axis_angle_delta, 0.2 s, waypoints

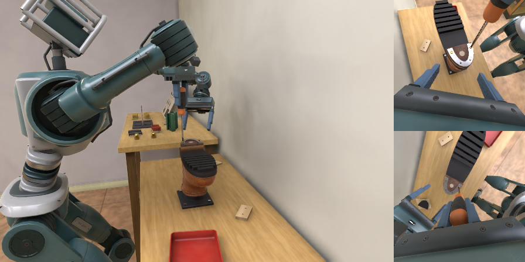R 396 -87 365, -1 1 -100, -88 -48 1, 27. L 472 -32 256, -37 -44 -82, -76 65 0, 90. Base. Camera 100 -932 469, 37 90 -23, 92 -39 -3

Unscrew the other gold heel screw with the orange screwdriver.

right position: 0.0 0.0 -0.2; rotation: 0.00 0.00 1.00 51.6; gripper: 0.0
left position: 0.0 0.0 0.0; rotation: -0.96 0.28 -0.09 0.6
base: 0.0 0.1 0.0
